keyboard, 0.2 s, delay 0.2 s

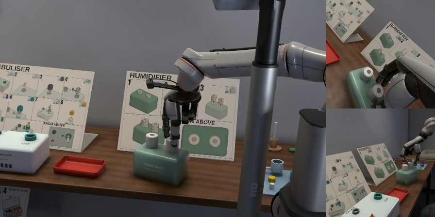R 54 540 1385, -1 100 1, -12 -1 99, 45, tips 21 33 176, 34 99 178, 9 100 178, -14 57 91, -30 56 82. Camera 688, 1 31 95, 100 -5 0

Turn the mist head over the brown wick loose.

> e22 x1
